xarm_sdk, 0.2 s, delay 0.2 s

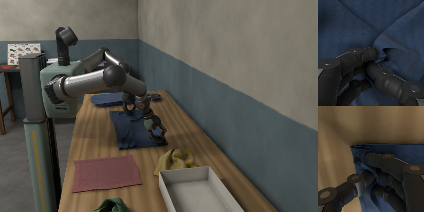R 570 -152 27, 41 6 -91, -90 -12 -41, 0, tips 0 -5 142, 23 3 144, 0 13 147, -23 4 144. L 400 321 34, 13 2 -99, 98 14 13, 0, tips 0 4 143, 23 -1 144, 0 -13 148, -23 -1 144. Base. Camera 450 -1653 674, 7 95 -29, 100 -7 0
right.set_servo_cartesian([569.6, -151.6, 27.3, -155.7, 0.4, -82.2])
right.set_gripper_position(0)
right.move_thumb(0.0, -4.7, 141.8)
right.move_index(23.0, 2.7, 143.9)
right.move_middle(0.0, 12.9, 147.0)
right.move_ring(-23.0, 4.4, 143.6)
left.set_servo_cartesian([400.2, 321.3, 34.0, 172.5, 0.1, 98.1])
left.set_gripper_position(0)
left.move_thumb(0.0, 3.6, 142.6)
left.move_index(23.0, -0.8, 143.9)
left.move_middle(0.0, -13.5, 148.1)
left.move_ring(-23.0, -1.0, 143.7)
base.move(0.0, 0.0, 0.0)

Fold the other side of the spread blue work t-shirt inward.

right.set_servo_cartesian([568.9, -152.0, 26.7, -155.6, 0.4, -82.2])
right.move_thumb(0.0, 2.6, 138.0)
right.move_index(23.0, 2.1, 143.1)
right.move_middle(0.0, 3.6, 143.3)
right.move_ring(-23.0, 3.4, 143.6)
left.set_servo_cartesian([398.7, 320.9, 32.2, 172.5, 0.1, 98.1])
left.move_thumb(0.0, -6.1, 137.6)
left.move_index(23.0, -1.4, 143.9)
left.move_middle(0.0, -0.3, 143.0)
left.move_ring(-23.0, -1.3, 143.6)
base.move(0.1, 0.0, 0.0)
